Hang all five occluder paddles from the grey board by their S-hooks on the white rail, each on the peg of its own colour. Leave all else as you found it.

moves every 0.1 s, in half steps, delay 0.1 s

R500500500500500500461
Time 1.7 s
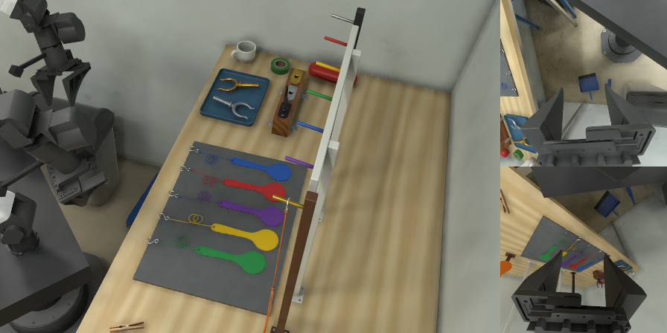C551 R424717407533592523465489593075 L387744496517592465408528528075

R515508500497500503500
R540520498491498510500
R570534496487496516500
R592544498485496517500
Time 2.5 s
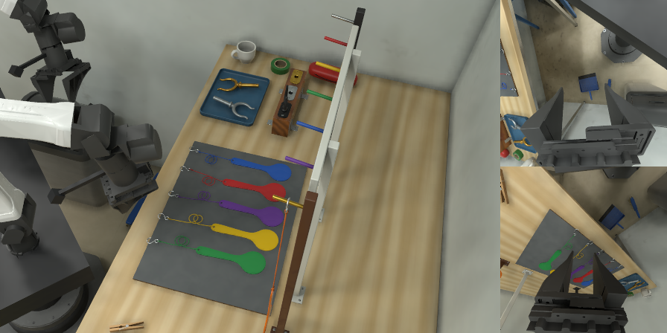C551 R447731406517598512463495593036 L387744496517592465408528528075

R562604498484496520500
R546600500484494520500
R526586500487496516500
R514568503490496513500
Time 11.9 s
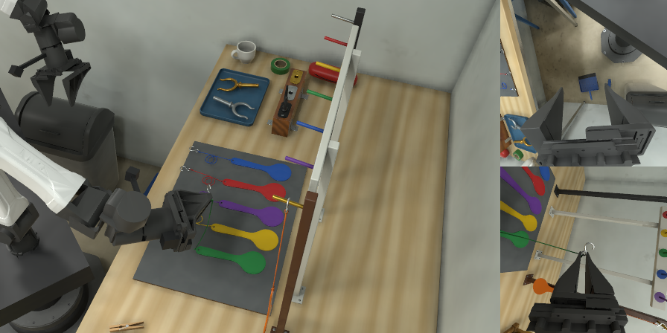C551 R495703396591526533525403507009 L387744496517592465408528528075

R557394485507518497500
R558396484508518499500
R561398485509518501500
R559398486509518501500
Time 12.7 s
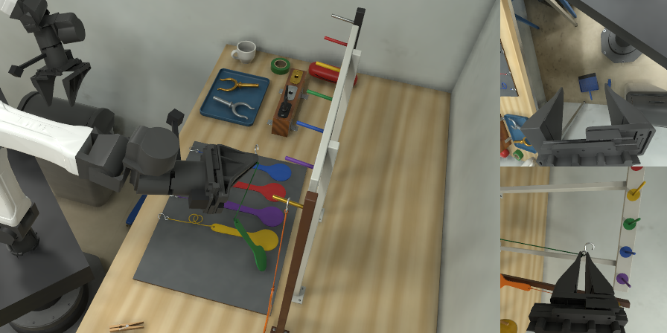C551 R516665391597521513522403491009 L387744496517592465408528528075

R523412508509516496500
R518430516509518496500
R518446523509518496500
R520464526509518496500
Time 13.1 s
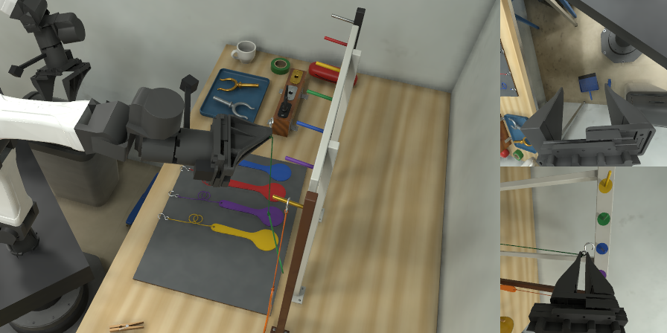C551 R520650392598518503519403484009 L387744496517592465408528528075

R520472526509516496500
R517480525510516493500
R517484525510516493500
R517486525510518493500
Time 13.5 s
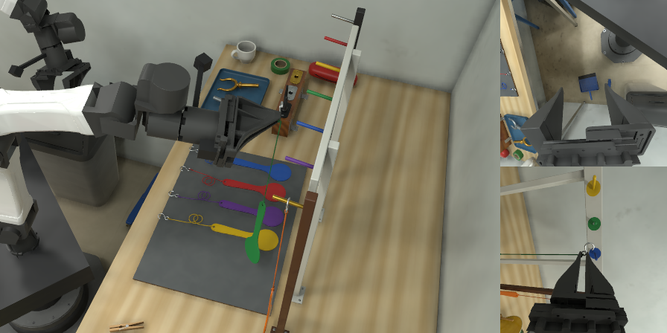C551 R523646397599516494514404476009 L387744496517592465408528528075

R518492527510518493500
R518494527510518493500
R517494525509516492500
R518496521509516492500
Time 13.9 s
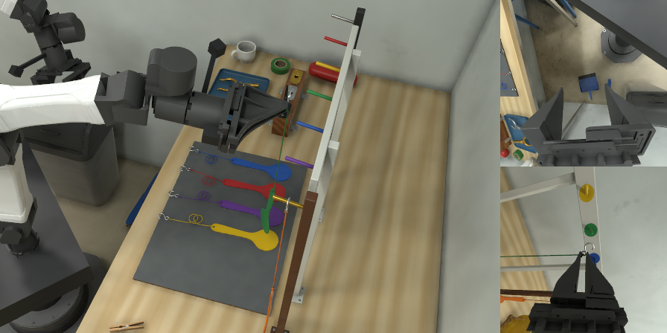C551 R526645402598514484508405469009 L387744496517592465408528528075

R517494515509516492500
R512496508508512494500
R508498503507508495500
hold
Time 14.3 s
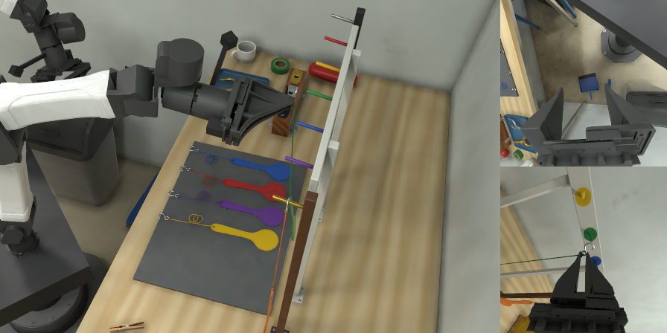C551 R528645404596512476502407464009 L387744496517592465408528528075

hold
hold
hold
hold
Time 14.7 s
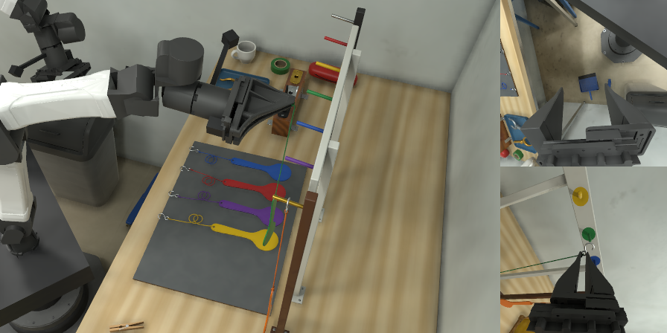C551 R528645404596511475501407463009 L387744496517592465408528528075

hold
hold
hold
hold
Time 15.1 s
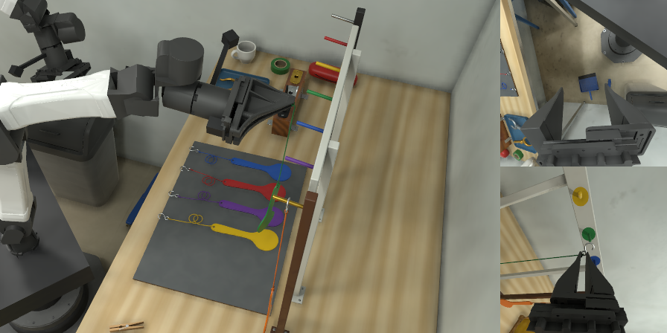C551 R528645404596511475501407463009 L387744496517592465408528528075

hold
hold
hold
hold
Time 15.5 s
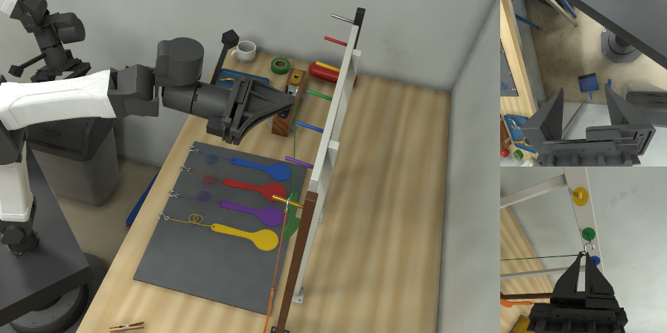C551 R528645404596511475501407463009 L387744496517592465408528528075

R508496503501502497500
R511494506
R514492507
R512492503
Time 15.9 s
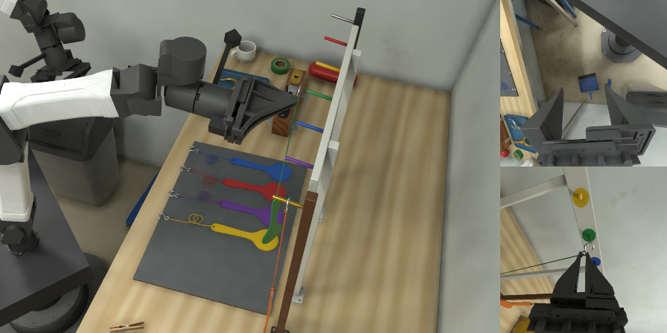C551 R530645405596511475501407463009 L387744496517592465408528528075

R511492495502500499500
R510492493
R507494495
hold
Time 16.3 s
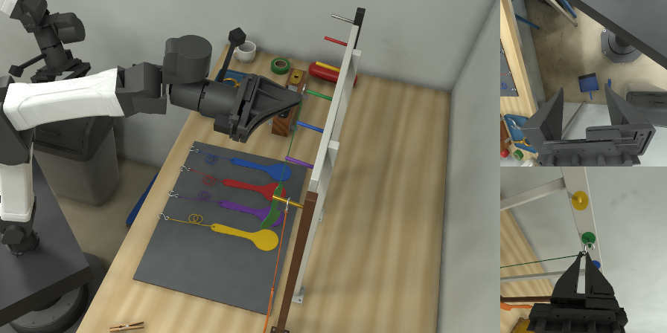C551 R532644404596511475501407463009 L387744496517592465408528528075

hold
hold
hold
hold
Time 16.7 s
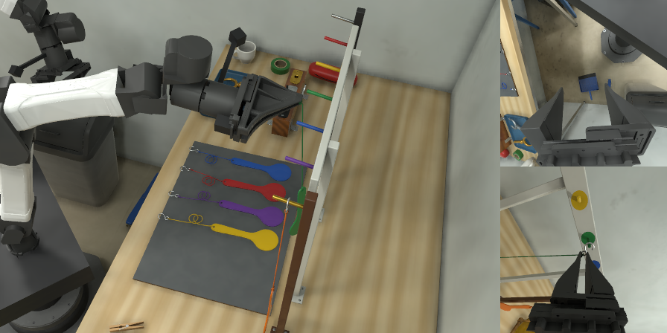C551 R532644404596511475501407463009 L387744496517592465408528528075

R506498493
R511500491500500500500
R517500489
R520500491
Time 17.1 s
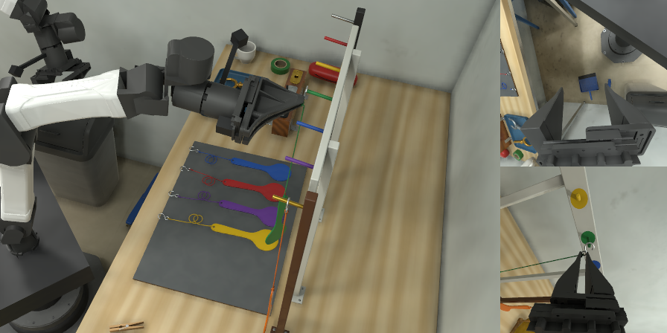C551 R533645403596511475501407463009 L387744496517592465408528528075

R522500491
R524502490
R524502490
R520502491
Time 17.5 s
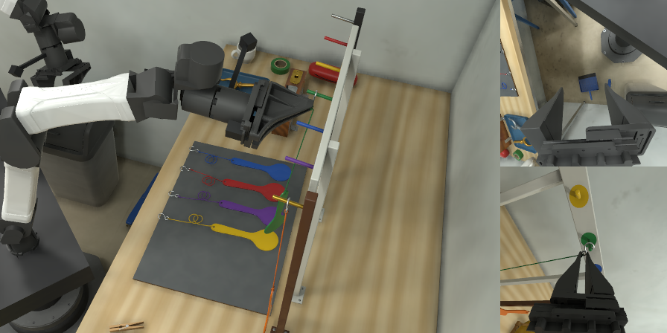C551 R537645401596511475501407463009 L387744496517592465408528528075

R513500495
hold
hold
hold
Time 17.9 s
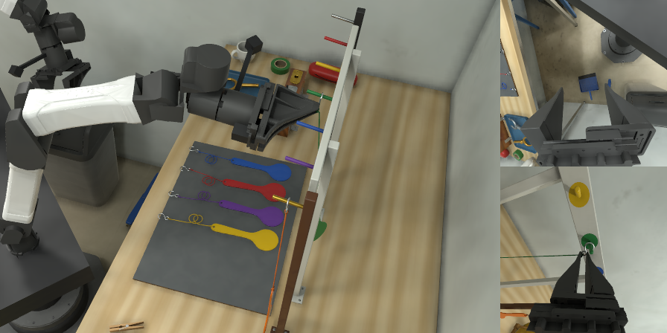C551 R539646401596511475501407463009 L387744496517592465408528528075

hold
hold
hold
hold
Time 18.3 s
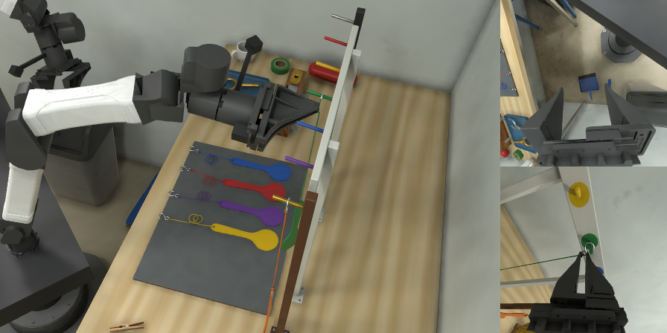C551 R539646401596511475501407463009 L387744496517592465408528528075

hold
hold
hold
R503500497499500498527
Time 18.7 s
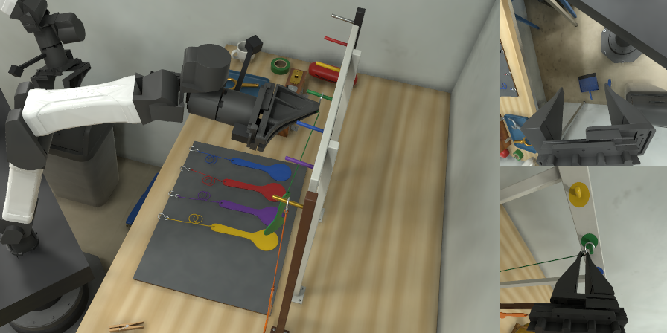C551 R539646401596511475501407463009 L387744496517592465408528528075

hold
hold
hold
hold
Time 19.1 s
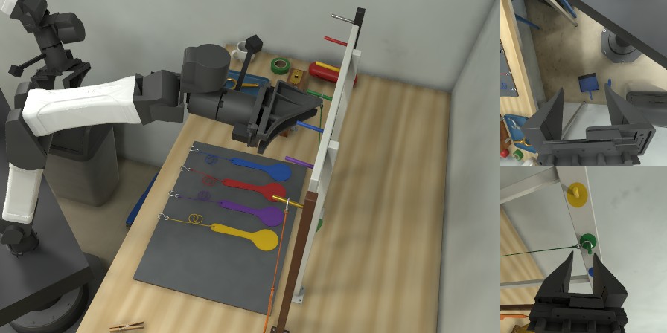C551 R539645401596510475500407463036 L387744496517592465408528528075

hold
hold
hold
R490506502
